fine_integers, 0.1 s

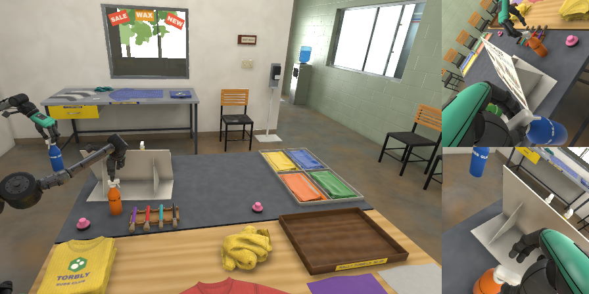R 637 -97 204, -13 3 -99, 22 98 0, 41, tips 15 19 124, 24 74 126, 6 75 125, -10 40 66, -21 39 60. L 456 266 285, 10 9 -99, -69 72 -1, 12, tips 15 -35 123, 22 -62 125, 6 -62 124, -10 -43 56, -22 -42 51. Base. Camera 421 -1167 806, 55 72 -41, 80 -59 4
63696,-9699,20388,-3326,-29903,-267,4071,1484,1873,12445,2410,7413,12580,629,7474,12540,-987,4028,6620,-2102,3864,5981,45619,26556,28460,-11218,28011,643,1207,1532,-3477,12268,2246,-6180,12467,600,-6187,12411,-995,-4327,5569,-2197,-4210,5096,0,0,0

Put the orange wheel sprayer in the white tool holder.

63625,-9681,19645,-3322,-29908,-273,3624,1484,2073,12445,2410,7313,12580,629,7274,12540,-996,4001,6566,-2071,3862,5977,45599,26538,28551,-11217,28006,644,0,1774,-6180,11067,2070,-4591,11870,540,-4861,11792,-1005,-4352,5544,-2161,-4214,5110,-1,-2,1
